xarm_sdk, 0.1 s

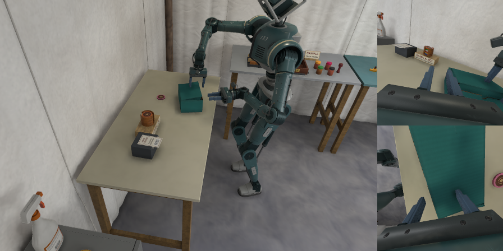R 467 -76 115, 5 1 -100, 100 -1 5, 74. L 415 129 150, 100 3 -6, 3 -100 3, 30. Base. Camera 727 1477 1011, -11 -78 -62, -99 12 3
right.set_servo_cartesian([466.6, -76.4, 114.8, 177.1, -0.7, 89.5])
right.set_gripper_position(575)
left.set_servo_cartesian([414.8, 129.3, 150.4, 151.6, -86.1, 30.1])
left.set_gripper_position(230)
base.move(0.0, 0.0, 0.0)

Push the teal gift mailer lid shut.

right.set_servo_cartesian([463.9, -76.4, 105.5, 180.2, -0.7, 89.5])
right.set_gripper_position(574)
left.set_servo_cartesian([415.2, 129.2, 150.6, 151.5, -86.1, 30.2])
base.move(0.0, -0.1, 0.0)
